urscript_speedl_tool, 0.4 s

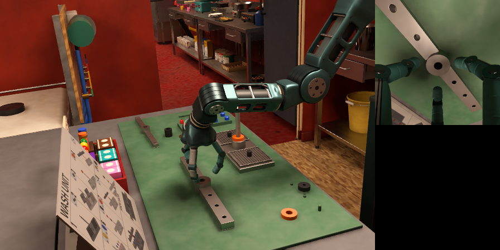R -6 532 988, 0 100 1, 63 1 -78, 63, tips 0 -40 152, 35 20 152, -34 20 152. Base. Camera 1487, -3 37 93, 100 9 0

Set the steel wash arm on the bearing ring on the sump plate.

speedl(in_tool([0.003, 0.002, 0.045, -0.02, 0.01, 0.00]), a=5)
rq_move(156)
set_thumb([0.000, 0.013, 0.000])
set_index([-0.010, -0.006, 0.000])
set_middle([0.010, -0.006, 0.000])
set_base([0.000, 0.000, 0.000])
